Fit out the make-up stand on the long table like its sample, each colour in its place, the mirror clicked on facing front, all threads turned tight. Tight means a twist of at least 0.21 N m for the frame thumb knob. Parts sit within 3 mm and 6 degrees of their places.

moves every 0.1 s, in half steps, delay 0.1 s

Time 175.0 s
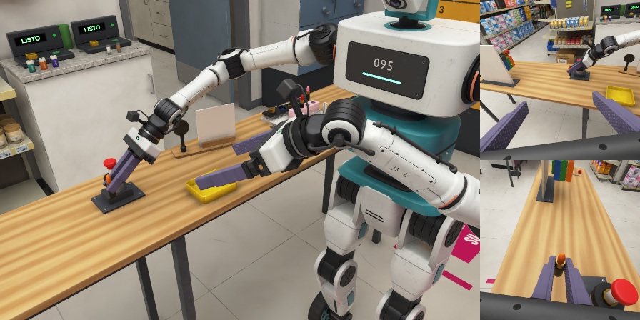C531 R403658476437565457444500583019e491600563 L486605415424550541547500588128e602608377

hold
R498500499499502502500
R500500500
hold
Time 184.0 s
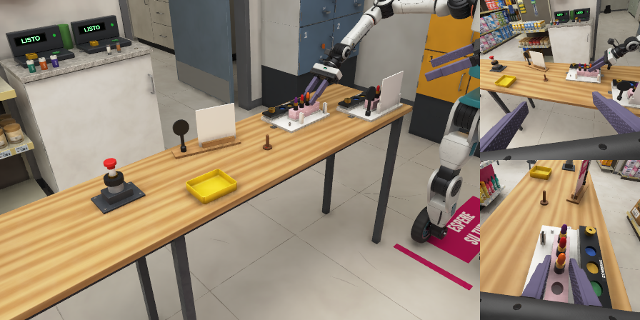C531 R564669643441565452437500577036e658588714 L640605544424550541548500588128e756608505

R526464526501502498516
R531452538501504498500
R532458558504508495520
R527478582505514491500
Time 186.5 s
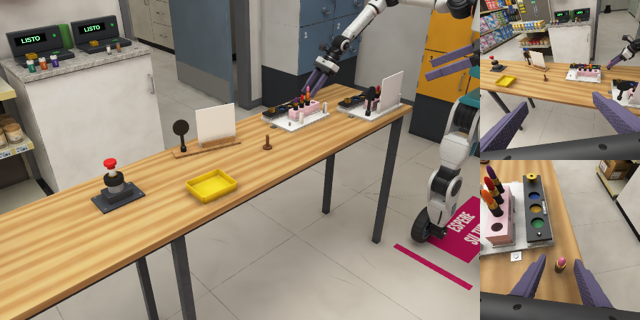C531 R571678686443579477463500593056e665578721 L640605544424550541548500588128e756608505

hold
R500500500
R500500500499500502460
R500500500499500502460
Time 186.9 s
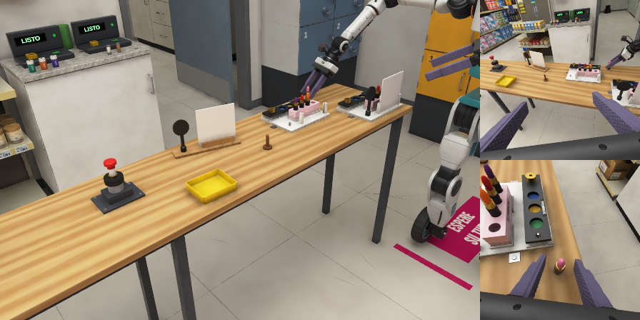C531 R570678686443579478463500593056e664578721 L640605544424550541548500588128e756608505

R502500501500500500460
hold
R500500500
R500500500500500500475
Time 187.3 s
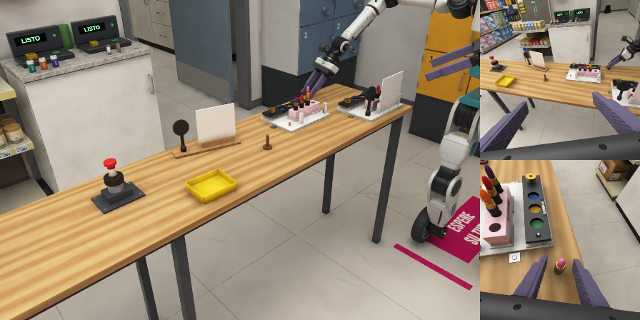C531 R570678686442579477463500593050e664578721 L640605544424550541548500588128e756608505

hold
hold
R500498500
R500486500
R500470500
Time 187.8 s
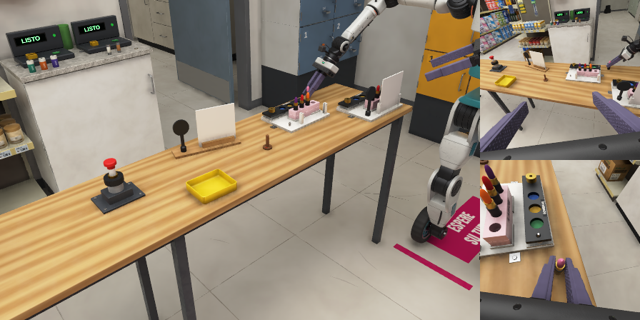C531 R570678686442579477463500593019e664578721 L640605544424550541548500588128e756608505

R500458500
R500454500
R500460500
R501470498
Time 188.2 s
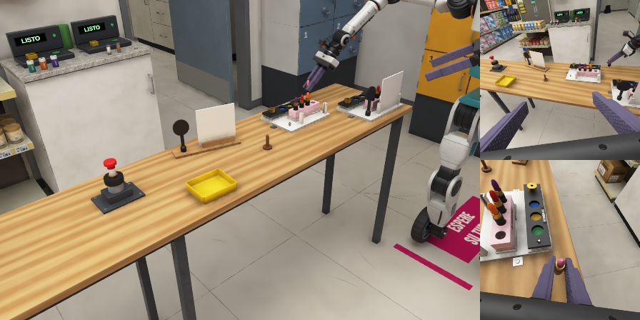C531 R570670686442579477463500593019e667574723 L640605544424550541548500588128e756608505

R501484498
R500496500
hold
hold
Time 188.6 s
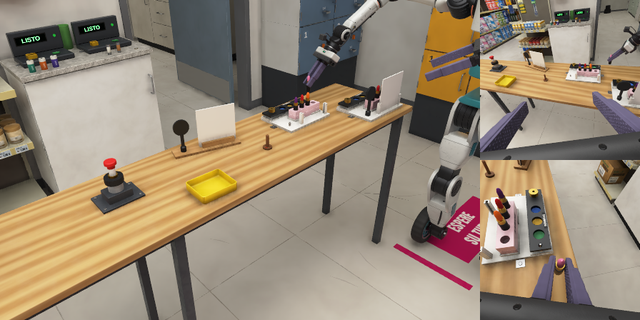C531 R571666686443579477463500593019e668572724 L640605544424550541548500588128e756608505

R500494479500496500500
R500488454500490500500
R500484432500484500500
R501480415500478500500
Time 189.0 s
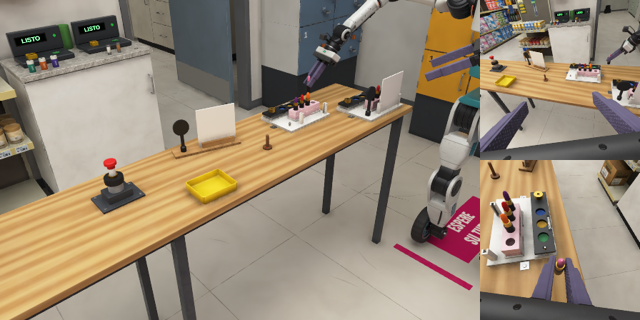C531 R570664681443579475460500592019e668573723 L640605544424550541548500588128e756608505

R501476405500476500500
R501476399498474499500
R501480405498476499500
R501488419500480500500
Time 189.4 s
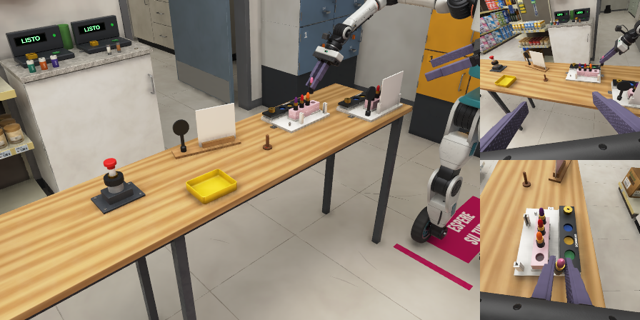C531 R571660660449579465444500583019e664577721 L640605544424550541548500588128e756608505

R501510451499488502500
R501528482
R501522498
R499508502500500500500
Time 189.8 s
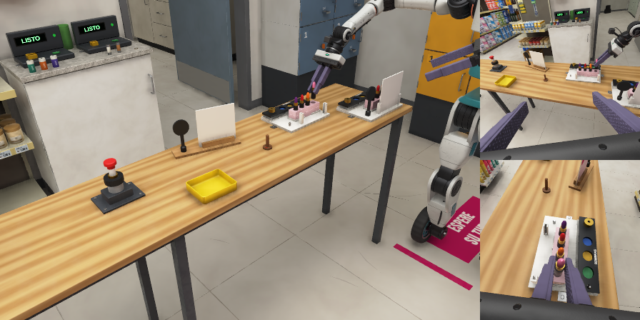C531 R571661649452578460436500577019e660582717 L640605544424550541548500588128e756608505

hold
hold
R500508500
R501518498
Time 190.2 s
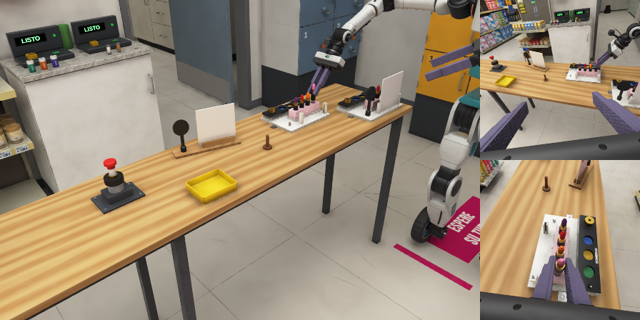C531 R571662649452578460436500577019e660582717 L640605544424550541548500588128e756608505

R501520498
R500518500
R499522502
R498528499
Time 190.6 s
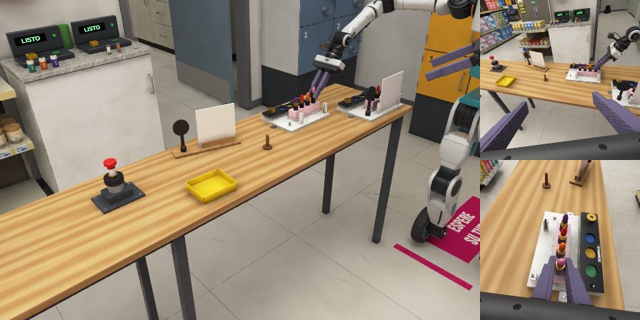C531 R571667649452578460436500577019e659584716 L640605544424550541548500588128e756608505

R500516500
hold
hold
R500502500501500498517
hold
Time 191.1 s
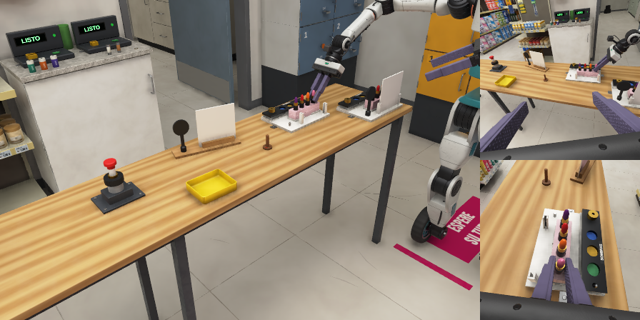C531 R571669649452578460436500577019e659585715 L640605544424550541548500588128e756608505

hold
hold
hold
hold
